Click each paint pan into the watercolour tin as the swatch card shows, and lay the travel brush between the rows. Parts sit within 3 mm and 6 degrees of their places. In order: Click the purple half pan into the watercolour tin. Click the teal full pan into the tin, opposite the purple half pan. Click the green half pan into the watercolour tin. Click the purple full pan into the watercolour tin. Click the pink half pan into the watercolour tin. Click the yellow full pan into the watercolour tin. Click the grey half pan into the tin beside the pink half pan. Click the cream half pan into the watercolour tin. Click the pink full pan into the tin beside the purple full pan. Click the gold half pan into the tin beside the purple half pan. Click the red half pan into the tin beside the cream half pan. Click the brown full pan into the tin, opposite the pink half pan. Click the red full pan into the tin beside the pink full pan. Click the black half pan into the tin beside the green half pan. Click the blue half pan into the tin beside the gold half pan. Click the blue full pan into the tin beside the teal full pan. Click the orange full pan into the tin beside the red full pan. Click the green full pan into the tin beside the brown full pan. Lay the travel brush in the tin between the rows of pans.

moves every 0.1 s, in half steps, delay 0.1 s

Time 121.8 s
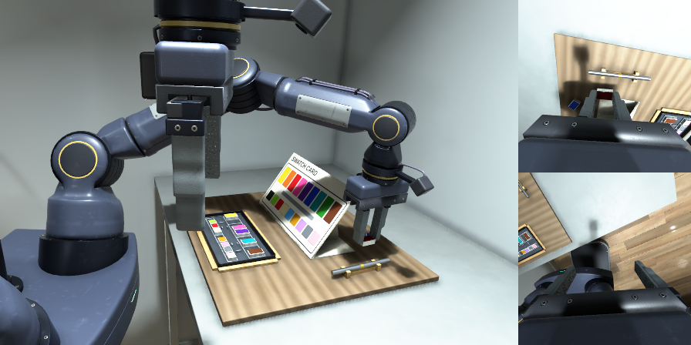C518 R487534329500600500500500400110e415478298 L550586412496599510409501459029e486514451

L392478487e448448538
L397488514499502502500e442454549
L401496538499504502500e436456554
L407502560499504502500e427458556
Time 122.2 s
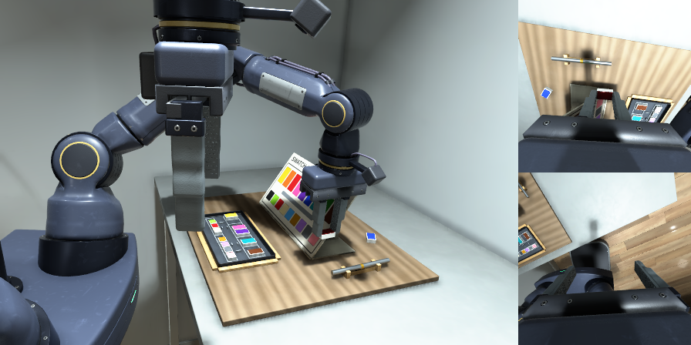C518 R487534329500600500500500400110e415478298 L528582412496599510408500461029e474503461

L413506568499504502500e423462551
L417508573e419464547
L418510576500504500500e415464539
L421514574
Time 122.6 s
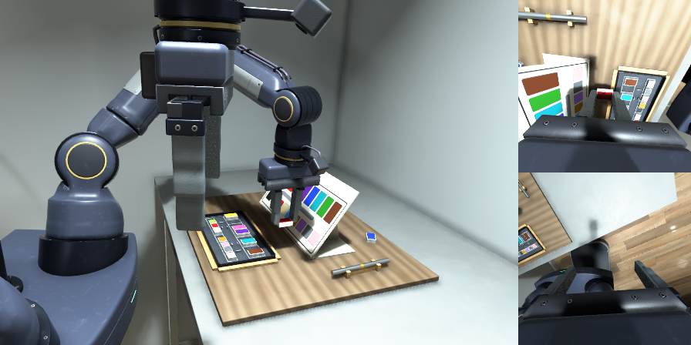C518 R487534329500600500500500400110e415478298 L510584426496600509407500464029e456495471

L423518575502504501500
L428522566
L437524555
L454522540
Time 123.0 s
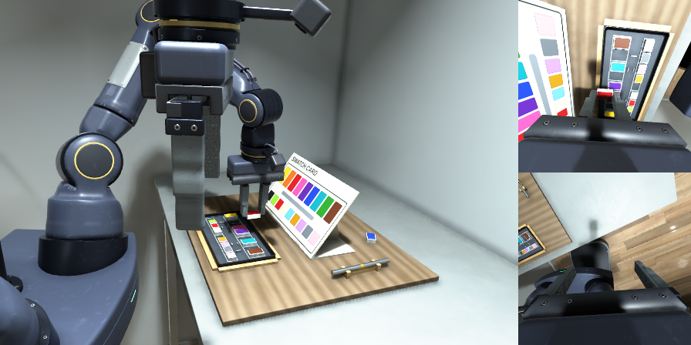C518 R487534329500600500500500400110e415478298 L495588441496599510406500466029e440489473

L469520528
L482516514
L491512506
L496508502
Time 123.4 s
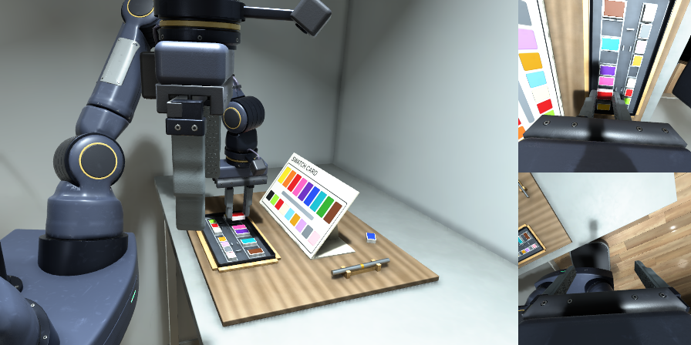C518 R487534329500600500500500400110e416478298 L490592446496599510406500466029e438488473

L497506501
L498502499
hold
hold
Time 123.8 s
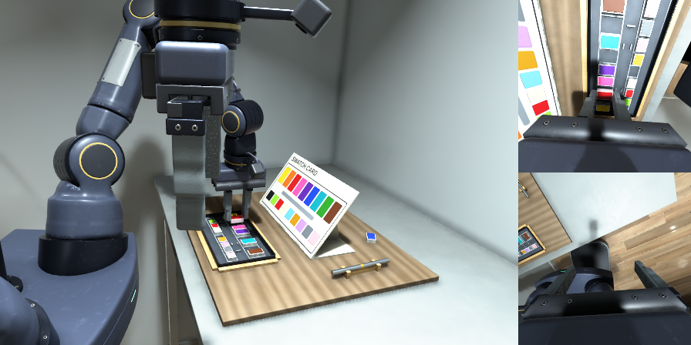C518 R487534329500600500500500400110e416478298 L490593446496599510406500466029e438488473

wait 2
L498504499
L498510499
L498512499
L497510501
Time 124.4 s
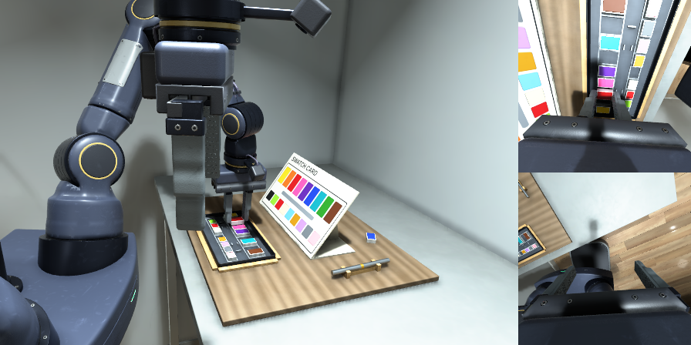C518 R487534329500600500500500400110e416478298 L490595446496599510406500466029e440489474

L497510501
L497512501
L498516499
L498518499
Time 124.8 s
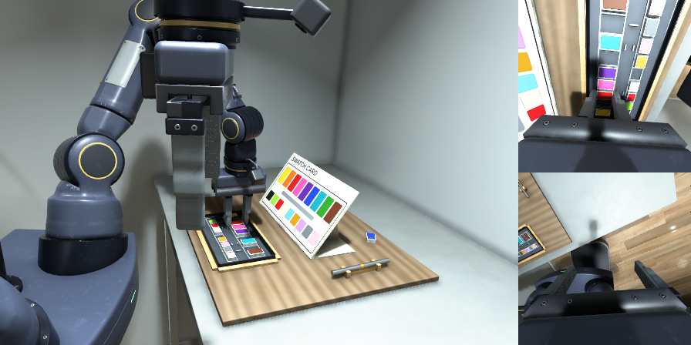C518 R487533329500600500500500400110e416478298 L490597446496599510406500466029e441490475

L497520501
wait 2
L497520501
L497522501
hold
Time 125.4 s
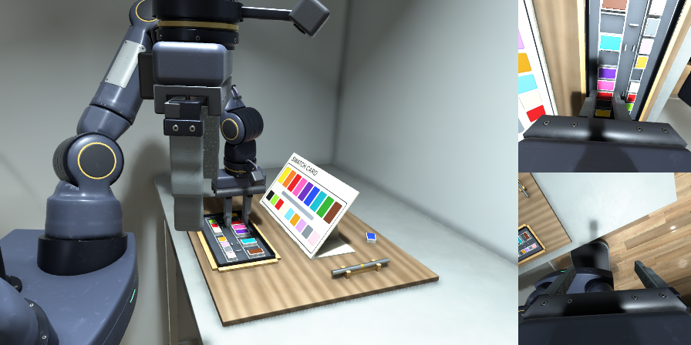C518 R487534329500600500500500400110e416478298 L490597446496599510406500466029e441490475

hold
L497510501
L498502499500500500510
L498500499500500500508
hold
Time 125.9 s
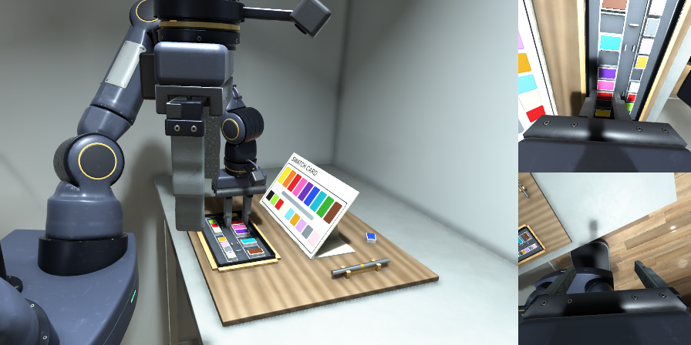C518 R487534329500600500500500400110e416478298 L490597446496599510406499466029e441490474

hold
hold
hold
L498498499
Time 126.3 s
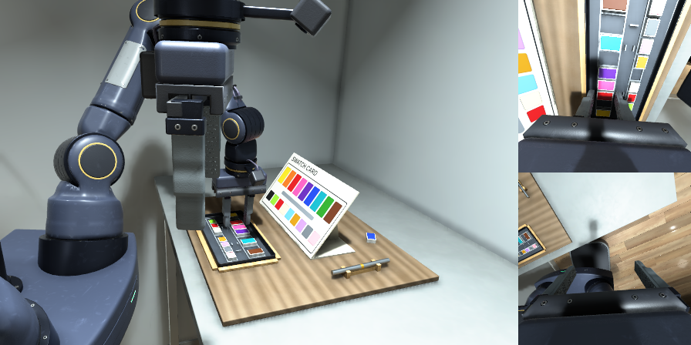C518 R487533329500600500500500400110e416478298 L490597446496599510406499466037e441490474

L497490501
L498482499498500499500
L498484499489500495500
L498492499479500492500
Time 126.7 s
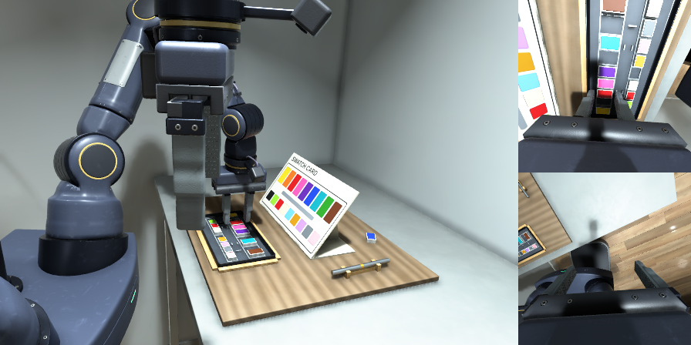C518 R487534329500600500500500400110e415478298 L490594446497600507406499466037e438488474

L500498500484500492500
hold
L498500499
L497500501500500500484
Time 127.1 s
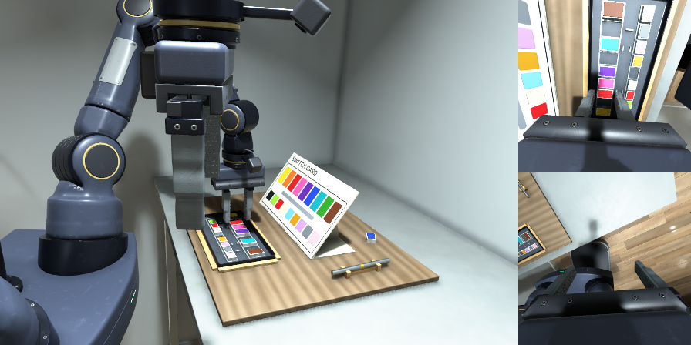C518 R487534329500600500500500400110e416478298 L490594446500600500406500466037e434488474

hold
hold
hold
hold
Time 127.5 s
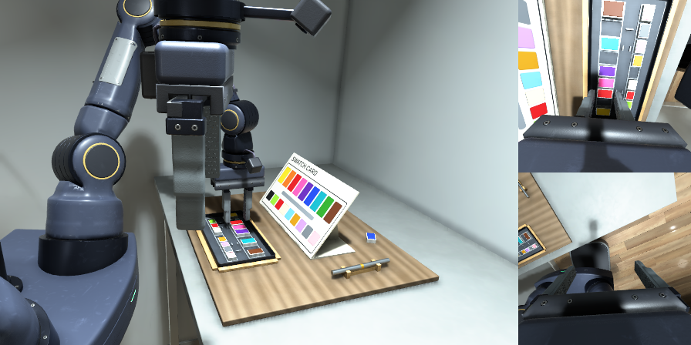C518 R487534329500600500500500400110e416478298 L490594446500600500406500466021e434488474

hold
hold
L498502499
L498504499
L498508499
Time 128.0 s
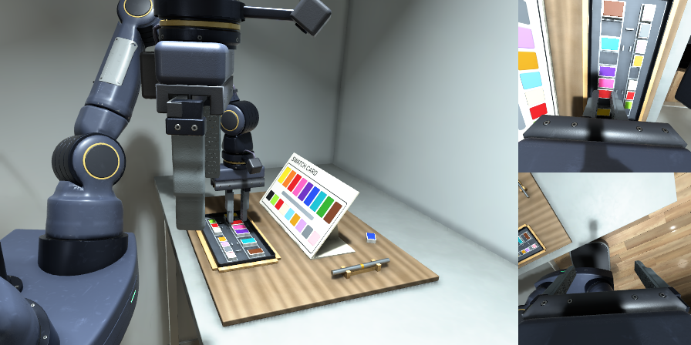C518 R487534329500600500500500400110e416478298 L490595446500600500406500466021e435488474

L498512499e507510511
L498512499
L497516501
L497520501
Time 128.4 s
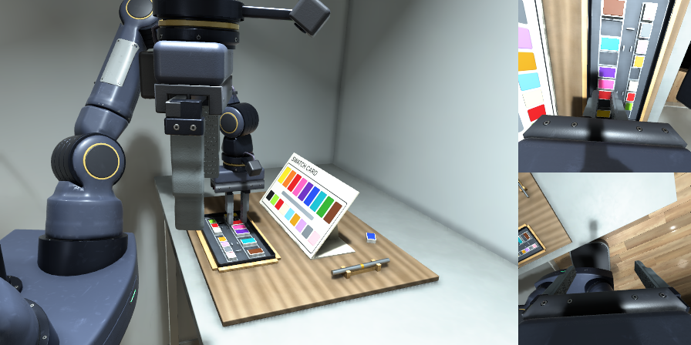C518 R487533329500600500500500400110e416478298 L490596446500600500406500466021e436489475

L497524501
hold
hold
hold
L498512499
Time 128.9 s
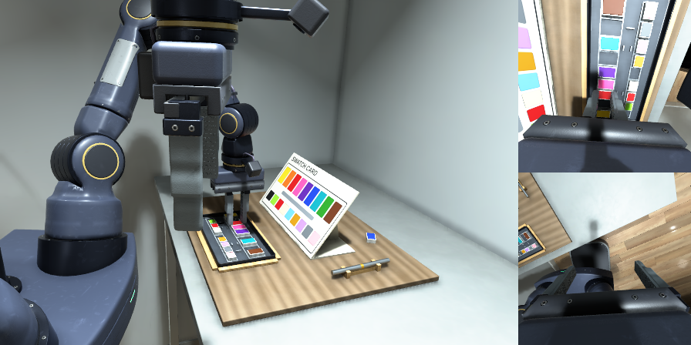C518 R487534329500600500500500400110e416478298 L490596446500600500406500466021e436489475

L498500499
L498488499
L498478499500500500506
L505468503
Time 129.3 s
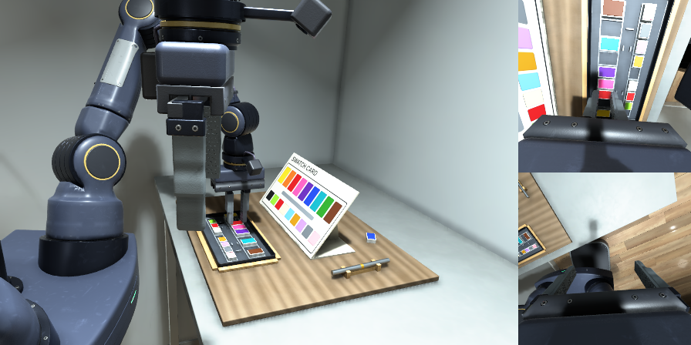C518 R487534329500600500500500400110e416479298 L490594446500600500406500466021e434488474

L515462509
L534452517501498498500
L554442524501490498500
L569436526505468503500
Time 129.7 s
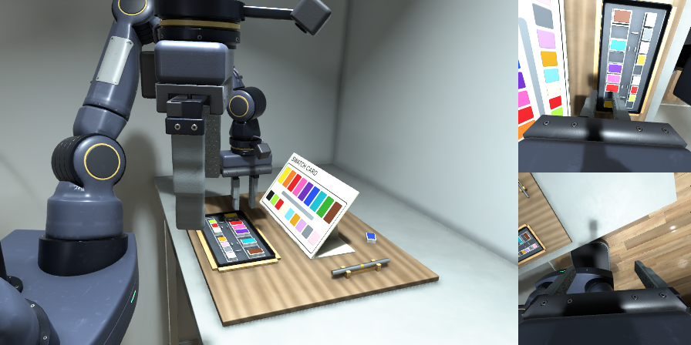C518 R487533329500600500500500400110e416478298 L497584449500600500407500464027e433487473

L576436529510442506500
L575440528511424509500
L569444526513416510500e571528504
L565448524510414514500
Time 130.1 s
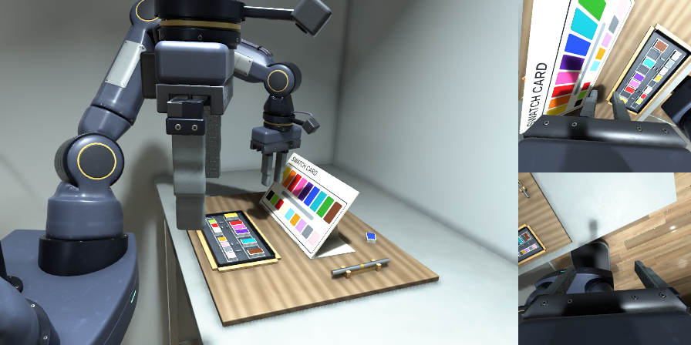C518 R487534329500600500500500400110e416478298 L513571455492600506436499423027e445491474

L567450525509412515500
L570456524507412516500
L574462525504412517500
L574476525502414515500
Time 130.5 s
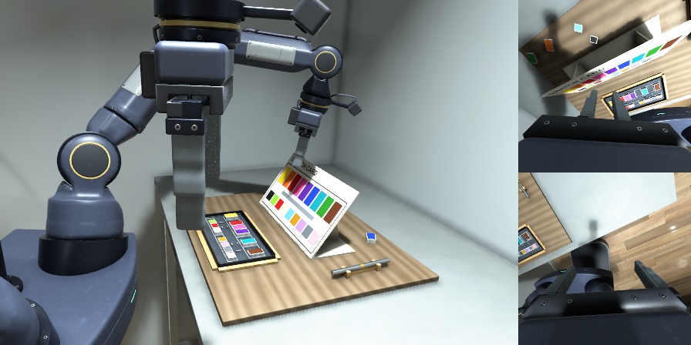C518 R487534329500600500500500400110e415478298 L528562460477597500495499400027e463500471

L571492523500422514500
L568514523496418514500
L560540521493418515500
L546564517492414514500
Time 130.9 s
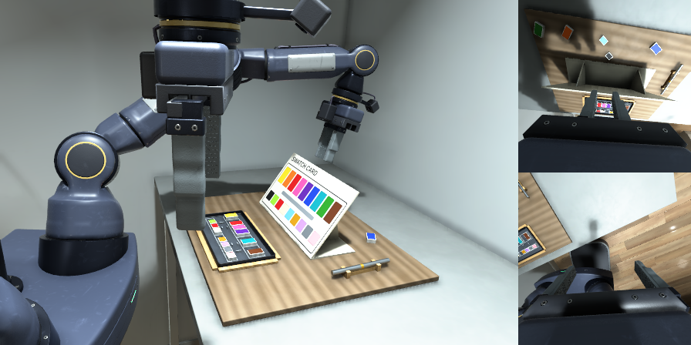C518 R487534329500600500500500400110e415478298 L542564465471594482552500414027e481517465

L530580509490412513500
L513584506489422507500
L504584500490436505500
L498572496493458503500e474510542
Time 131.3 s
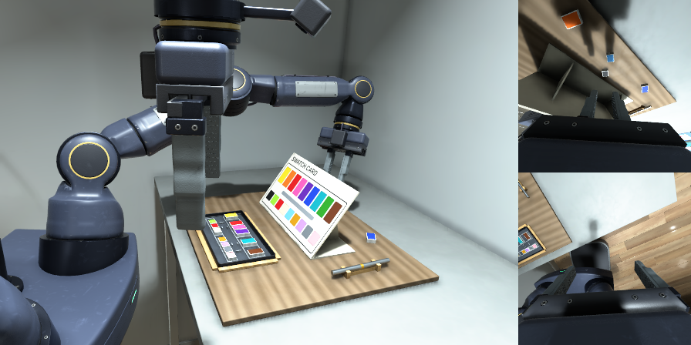C518 R487533329500600500500500400110e415478298 L546582466480590461589500455027e481525473

L494558494497478501500e480510532
L493538496498492499500
L493524496
L495514497501500498500
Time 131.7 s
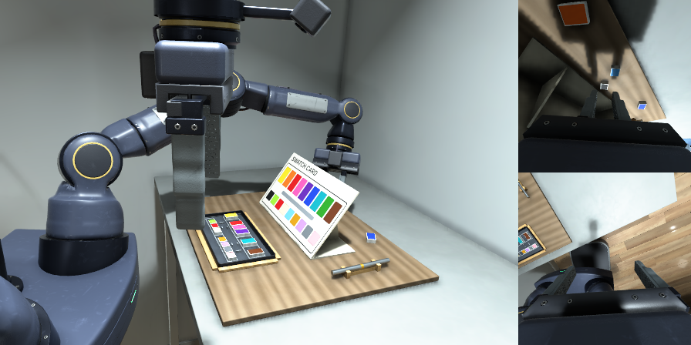C518 R487533329500600500500500400110e415478298 L545592465483589457593500464027e479527478

L497508498
hold
hold
hold
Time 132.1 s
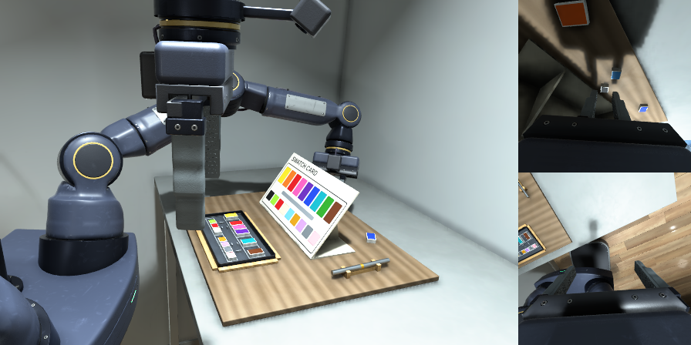C518 R487534329500600500500500400110e415478298 L545593465484589458593500464027e478526478

L496508495
L495516490
L493520489
L495516490
L496510495
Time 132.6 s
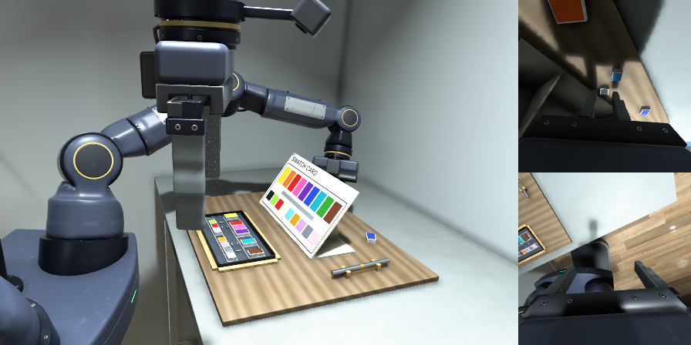C518 R487534329500600500500500400110e415478298 L544596463484589458593500464027e478526479

hold
hold
L497498498500500500473
hold
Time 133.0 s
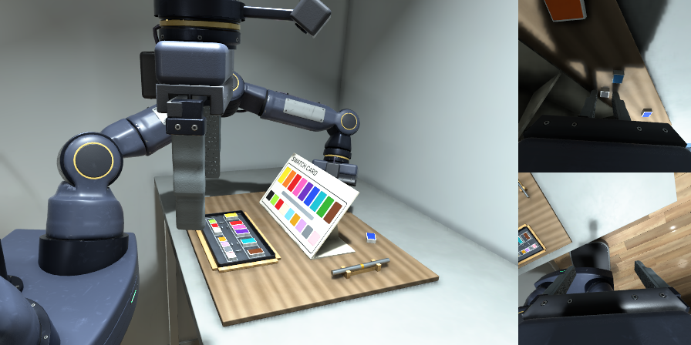C518 R487534329500600500500500400110e415478298 L544597463484589458593500464027e478527479

hold
hold
hold
L498500499
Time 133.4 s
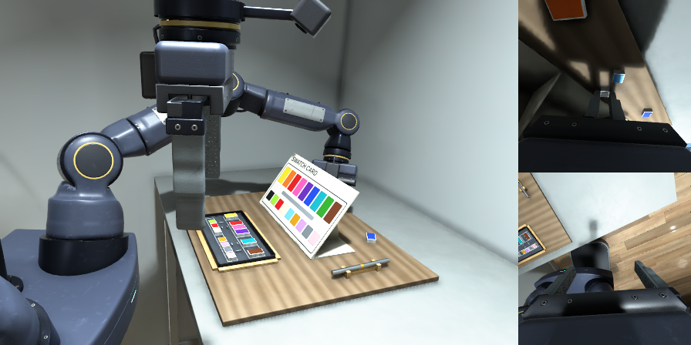C518 R487534329500600500500500400110e415478298 L544597463484589458593500464015e478526479

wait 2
L498490499
L500478500
L502468504
L505462508
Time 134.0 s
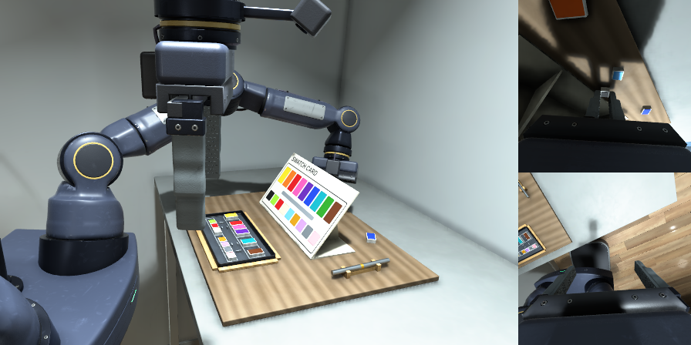C518 R487534329500600500500500400110e415478298 L545594463484589458593500464015e478525478

L510444514498498499500
L514424518498496499500
L515402521500490500500
L508392521502486501500
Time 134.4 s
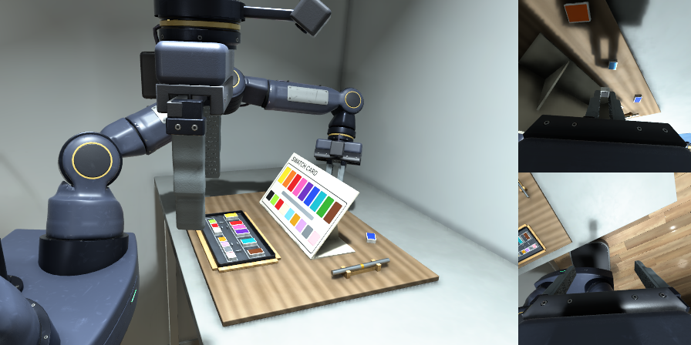C518 R487534329500600500500500400110e415478298 L548579467486589457595500468015e479524475

L492396514500482500500
L474408508500480500500
L449428499500478500500
L430454487500480500500
